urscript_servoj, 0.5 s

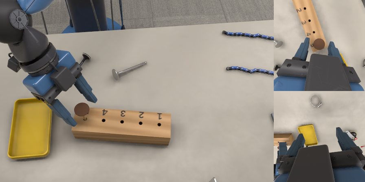R joints -3 50 36 0 -86 3, 695 -179 172, 0 0 -100, 0 -100 0, 94. L joints -30 31 53 -30 -80 85, 607 34 100, 32 39 -87, 77 -64 0, 56. Torso joints 773. Camera 889 123 636, -50 6 -86, 10 100 1
servoj([-0.0597, 0.8741, 0.6323, -0.0002, -1.5065, 0.0589]) # right
rq_move(0) # right
servoj([-0.5310, 0.5357, 0.9297, -0.5249, -1.3991, 1.4776]) # left
rq_move(102) # left
set_torso([0.773])

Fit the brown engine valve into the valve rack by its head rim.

servoj([-0.0597, 0.8728, 0.6353, -0.0001, -1.5080, 0.0589]) # right
servoj([-0.5320, 0.5343, 0.9334, -0.5250, -1.4021, 1.4774]) # left
rq_move(252) # left
